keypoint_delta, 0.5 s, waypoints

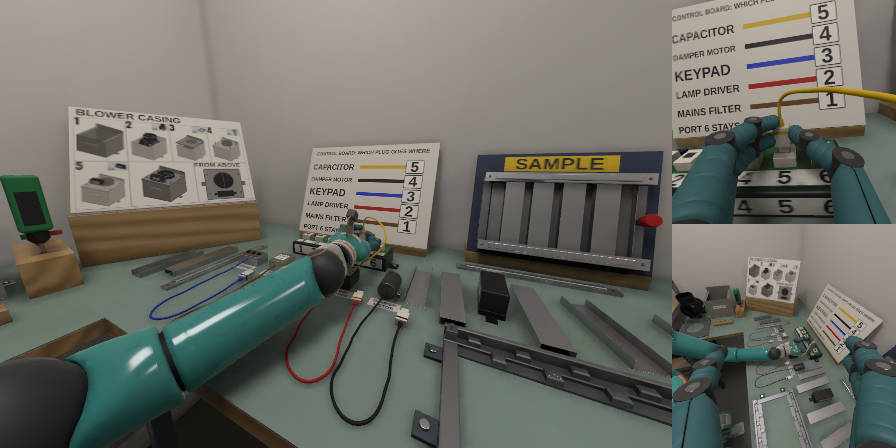R 232 -245 142, -65 43 63, 67 -7 74, 126, tips 0 -75 146, 12 74 147, -12 74 147. L 68 163 541, 38 1 92, 91 17 -38, 9, tips 0 12 145, 12 -13 146, -12 -16 147. Base. Head 26 14. Camera 241, 0 25 97, 100 0 0

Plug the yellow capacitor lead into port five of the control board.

R500500501 L499510501491501503508504496t500483492i500512494m500515494 B500500500 E500499
